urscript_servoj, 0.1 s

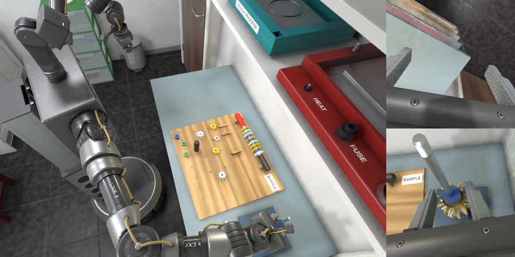R joints 51 98 -62 79 -31 12 -91, 478 -787 213, 75 -10 -65, -14 -99 0, 43. L joints 150 28 -119 137 -53 37 -162, 349 190 334, 0 0 -100, 0 100 0, 110. Torso joints 767. Base. Camera 144 -731 1017, 30 46 -83, 84 -54 1
servoj([0.8942, 1.7130, -1.0795, 1.3726, -0.5391, 0.2105, -1.5860]) # right
rq_move(156) # right
servoj([2.6175, 0.4894, -2.0739, 2.3856, -0.9259, 0.6542, -2.8331]) # left
rq_move(0) # left
set_torso([0.767])
set_base([0.000, 0.000, 0.0000])

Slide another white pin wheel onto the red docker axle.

servoj([0.8965, 1.7294, -1.0793, 1.3909, -0.5408, 0.2106, -1.5780]) # right
servoj([2.6181, 0.4902, -2.0737, 2.3870, -0.9258, 0.6540, -2.8324]) # left
set_base([0.000, 0.000, -0.0003])
